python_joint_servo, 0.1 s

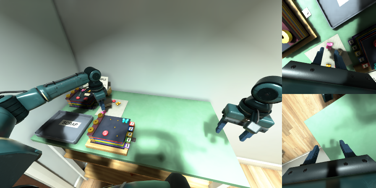R joints 100 55 -102 110 94 -84 64, 434 -240 938, 1 0 -100, 16 99 0, 68. L joints 62 59 -64 87 76 -92 -14, 487 378 865, -1 0 -100, 62 78 -1, 34. Torso joints 369. Base. Camera 112 25 1310, 76 22 -61, 28 -96 0
right.servo_j([1.750, 0.956, -1.786, 1.921, 1.638, -1.470, 1.115])
right.gripper.move(0.068)
left.servo_j([1.087, 1.032, -1.109, 1.520, 1.334, -1.606, -0.244])
left.gripper.move(0.034)
torso.move(0.369)
base.move(0.000, 0.000, 0.000)

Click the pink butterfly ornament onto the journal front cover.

right.servo_j([1.750, 0.955, -1.786, 1.920, 1.638, -1.470, 1.115])
left.servo_j([1.071, 1.028, -1.114, 1.513, 1.326, -1.586, -0.246])
